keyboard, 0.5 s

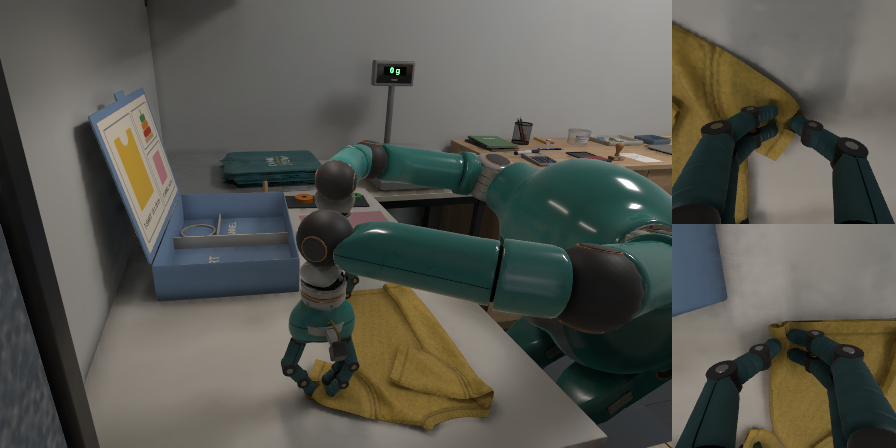R 8 465 713, 0 100 -1, 96 0 26, 6, tips 0 -11 146, 12 12 146, -12 12 146. L -5 465 480, 0 100 0, -97 0 -26, 12, tips 0 15 145, 12 -14 146, -12 -14 146. Base. Camera 1243, 2 40 92, 100 -4 0

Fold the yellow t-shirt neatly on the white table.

R> d4 w1 x6 thumb 0 5 0 index 0 -6 0 middle 0 -6 0 L> d3 w1 x12 thumb 0 -5 0 index 0 6 0 middle 0 6 0
